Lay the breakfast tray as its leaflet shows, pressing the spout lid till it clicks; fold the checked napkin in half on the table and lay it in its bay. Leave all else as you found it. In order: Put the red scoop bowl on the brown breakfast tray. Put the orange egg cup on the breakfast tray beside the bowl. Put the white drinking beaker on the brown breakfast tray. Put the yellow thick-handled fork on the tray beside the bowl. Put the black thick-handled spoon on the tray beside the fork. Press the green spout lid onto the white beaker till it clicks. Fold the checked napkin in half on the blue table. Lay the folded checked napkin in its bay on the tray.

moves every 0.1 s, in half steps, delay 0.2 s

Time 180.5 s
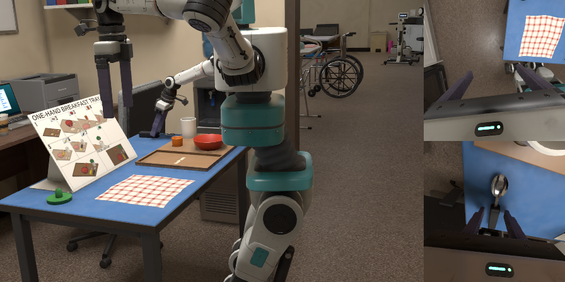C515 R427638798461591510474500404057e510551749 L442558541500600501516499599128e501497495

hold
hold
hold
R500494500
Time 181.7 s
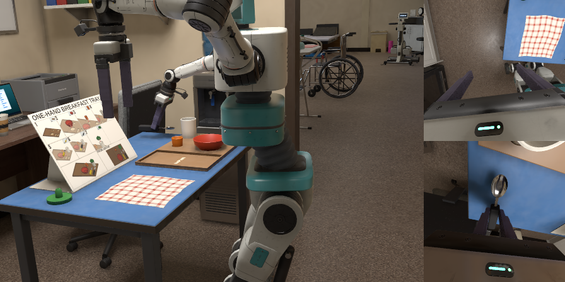C515 R427629798461591511474500404027e513547751 L442558541500600501516499599128e501497495

hold
R490478502501494502500
R486456504500486500500
R507442495500468500500
R532436484500450500500
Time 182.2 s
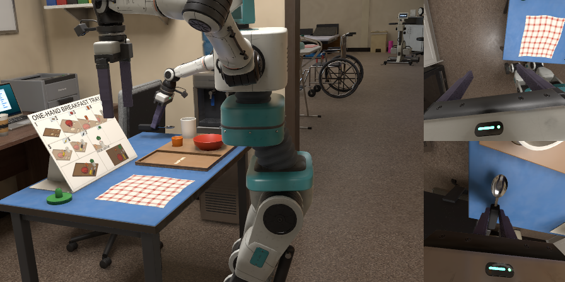C515 R426628799460591510475500403027e513546751 L442558541500600501516499599128e501497495

R552438480500442500500
R560444472500442500500
R563446469498442501500
R566448470498440501500
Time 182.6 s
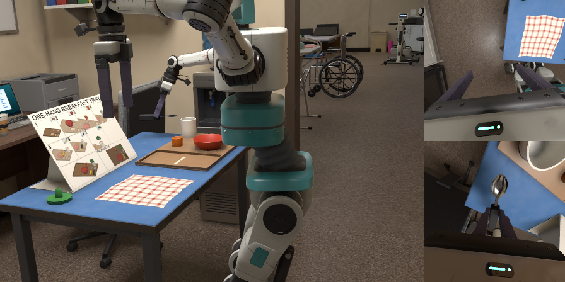C515 R432615796460592497508500400027e518542753 L442558541500600501516499599128e501497495

R569454468498440501500
R572460470499440498500
R574470469499440498500
R577482467499440498500
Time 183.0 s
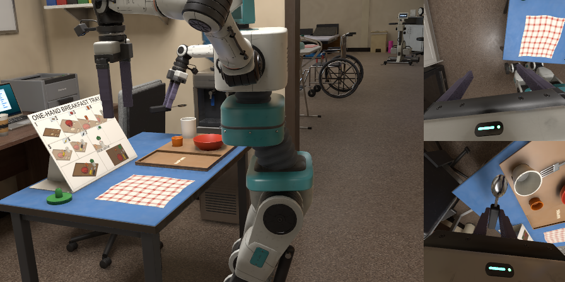C515 R446604789464591480550501414027e528539756 L442558541500600501516499599128e501497495

R581494466498440501500
R585504464498442501500
R589514464499442498500
R589518464499440498500
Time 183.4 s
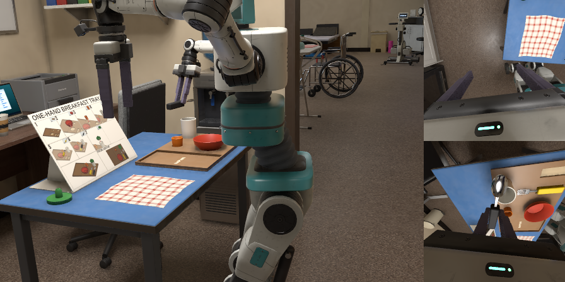C515 R463599782477591467583501445027e535537756 L442558541500600501516499599128e501497495

R586520468499440498500
R583520469499442498500
R576522474498442501500
R567526483498440501500
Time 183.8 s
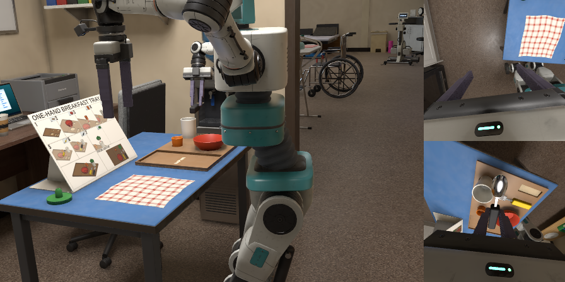C515 R482603775495592460599500487027e545536756 L442558541500600501516499599128e501497495

R555530492499440498500
R544534496499442498500
R536538502500442500500
R532538508500442500500
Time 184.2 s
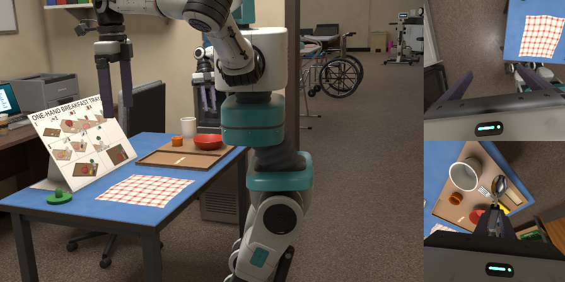C515 R497608771513591462595500532027e550536756 L442558541500600501516499599128e501497495

R528538510500442500500
R526540511500442500500
R526540511500442500500
R524540510500446500500
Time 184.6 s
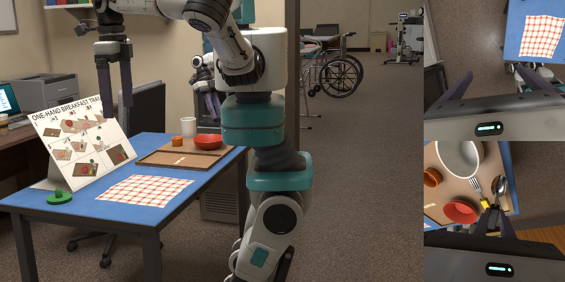C515 R504617772528591471572500569027e548537756 L442558541500600501516499599128e501497495

R518540506500462500500
R510536504500478500500
R503522503
hold
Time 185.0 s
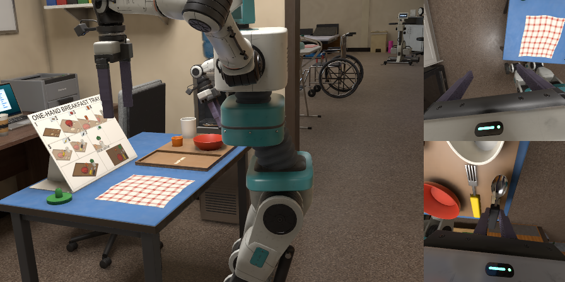C515 R509626774538591484541500591027e548537756 L442558541500600501516499599128e501497495

hold
R500498500500500500500
R500500500
R499510498
R501520497
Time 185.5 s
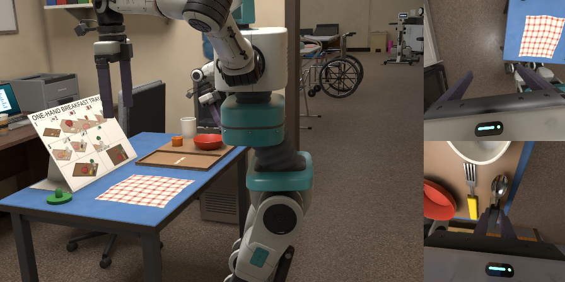C515 R510629774538591485537500593027e547538756 L442558541500600501516499599128e501497495

R500520500
R500516500
R500514500
R500514500
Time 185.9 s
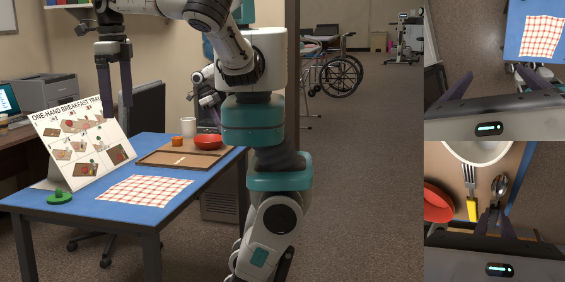C515 R510632774538591485537500593027e546539756 L442558541500600501516499599128e501497495

R500514500
R500512500
R500508500
hold
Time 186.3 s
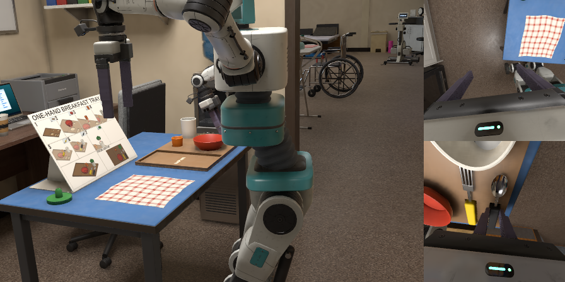C515 R510636774538591485537500593027e545540756 L442558541500600501516499599128e501497495

hold
R500500500500500500512
hold
hold
hold
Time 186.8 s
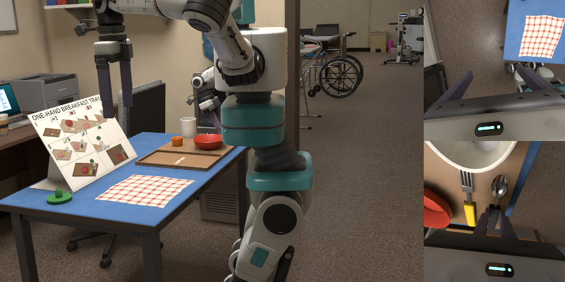C515 R510637774538591485537500593027e545540756 L442558541500600501516499599128e501497495

hold
hold
R500496500
R500478500
R497458497
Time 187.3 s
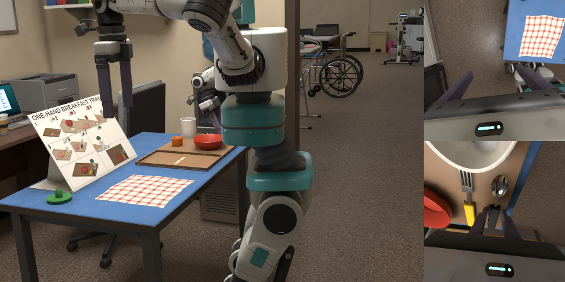C515 R510637774538591485537500593039e545540756 L442558541500600501516499599128e501497495

R480442484502500504500
R462440471502498506503
R442454455504498509500
R427470442503498512500
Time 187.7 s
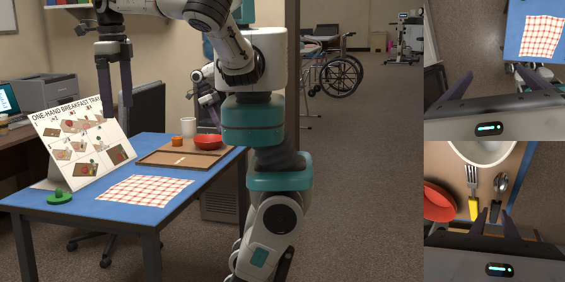C515 R508629772537592486537500593039e547538756 L442558541500600501516499599128e501497495

R421478438503498512500
R420480439503500512500
R419482437504500514500
R419482437504498514503
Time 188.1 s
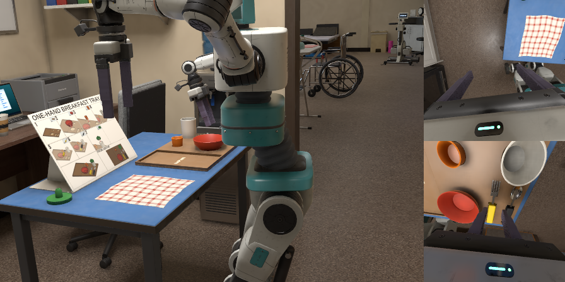C515 R493621761530595489535500594042e545538756 L442558541500600501516499599128e501497495

R419480437505498513500
R419480437504498514500
R420480439504498514500e443506494
R420480439504498514503
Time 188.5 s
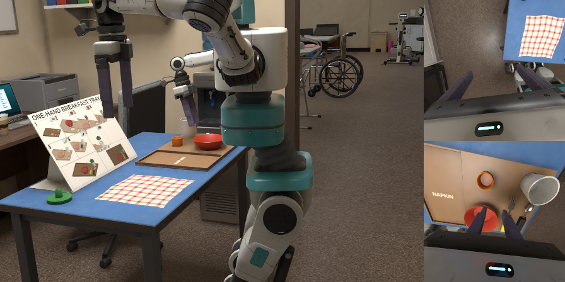C515 R475616747520598493534499594045e536541756 L442558541500600501516499599128e501497495

R419480437504498514500
R421482436504498514500
R420480439504498514500
R420480439504498514500
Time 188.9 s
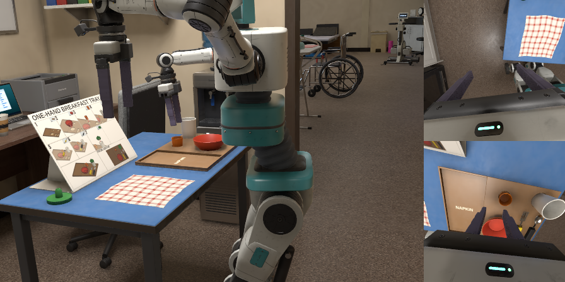C515 R457612733510599497533500594048e523543754 L442558541500600501516499599128e501497495

R419478437504500514500
R419478437504498514504
R420480439504498514500e432496464
R420480439504498514505e433492459
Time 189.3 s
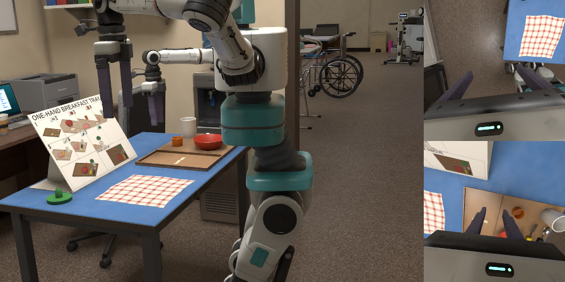C515 R439607719501600500532500595048e508545749 L442558541500600501516499599128e501497495

R419478437504498516500e436494456
R421480436504498516506e438496452
R421478438504498514500e441492449
R420478439504498514500e441490443
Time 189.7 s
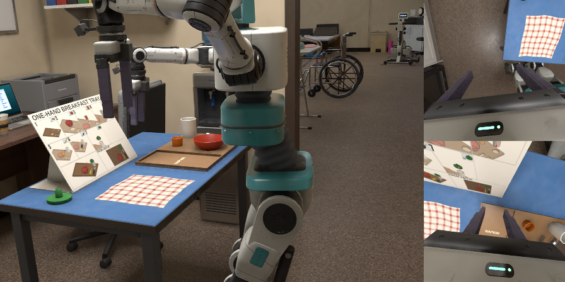C515 R421602706491600503531500595053e492544740 L442558541500600501516499599128e501497495

R420478439504498514500e446490440
R427482442504498514500e454488443
R444484456503498512500
R462490471501500508500
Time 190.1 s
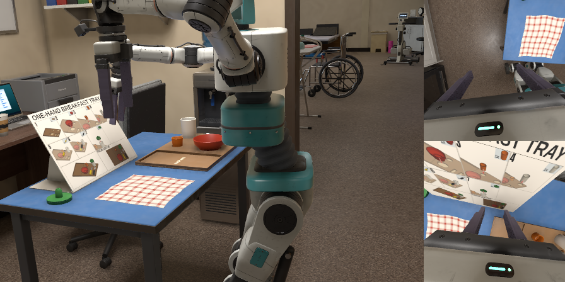C515 R403598692481598506529500596055e479542727 L442558541500600501516499599128e501497495

R479494485
hold
hold
hold
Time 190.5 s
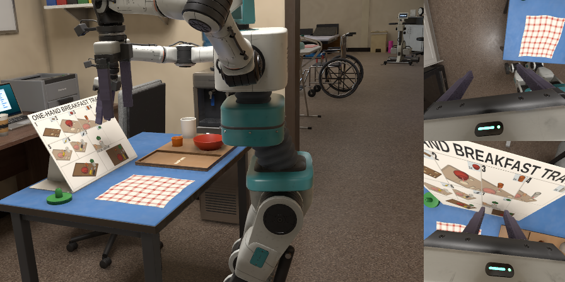C515 R394595685476597507529500596055e474540719 L442558541500600501516499599128e501497495

hold
hold
B500500504
B500500515
B500500530
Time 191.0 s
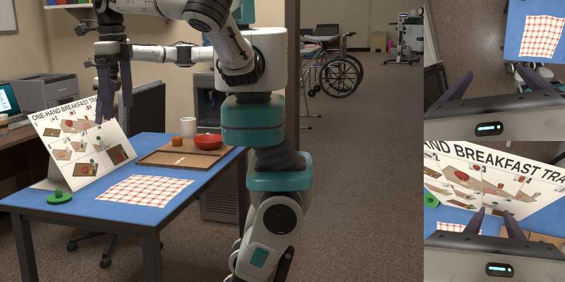C515 R394595685476597507529500596055e474540720 L442558541500600501516499599128e501497495

R498500496 L501500497 B500500545
B500500557
R501500497501498502500 L501500497 B500500565
R501500497 B500500568
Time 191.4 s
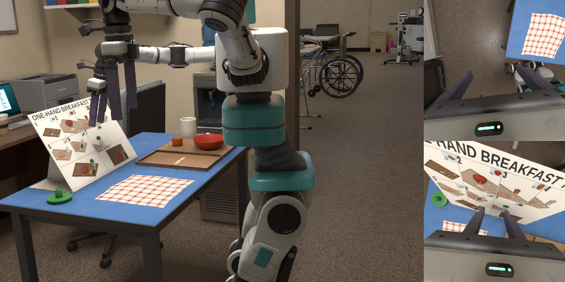C515 R389595672475597505521500598055e465540713 L448558533500600501507499600128e511497492

L502500499 B500500568
B500500564
B500500556
B500500545
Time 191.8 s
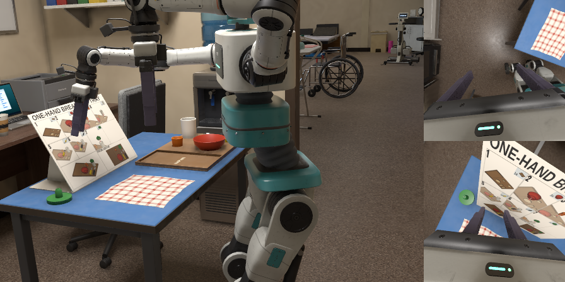C515 R381595639474597500499500600055e447540696 L468558515500600501487499599128e538498488

R499498503 L499500503 B500500531
B500500514
R500500504500502500500 L496500502
hold
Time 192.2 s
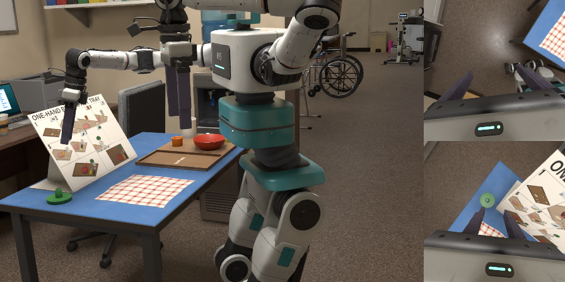C515 R380595616474597496485500599055e437540681 L483558506500600501473499596128e556498489

hold
hold
R495520493
R486544487
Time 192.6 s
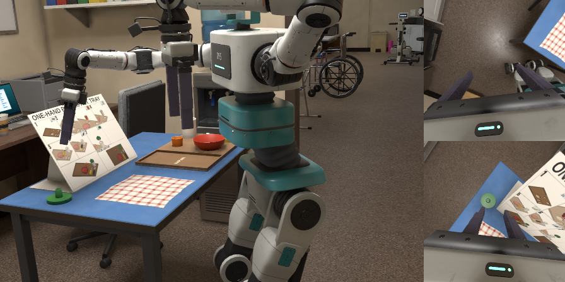C515 R380595616474597497486500599055e437540681 L483558506500600501473499596128e556497489

R477568477
R474582470
R474590470
R476586473500502500500
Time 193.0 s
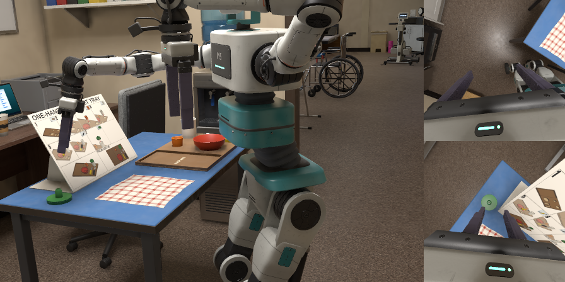C515 R377604613474597496486500599055e437544677 L483558506500600501472499596128e556497489

R483568481
R491548489
R497526497499500503500
hold
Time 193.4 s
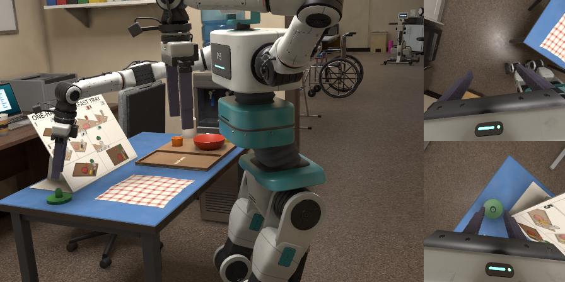C515 R372622608475597497487500599055e438552666 L483558506500600501472499596128e556497489

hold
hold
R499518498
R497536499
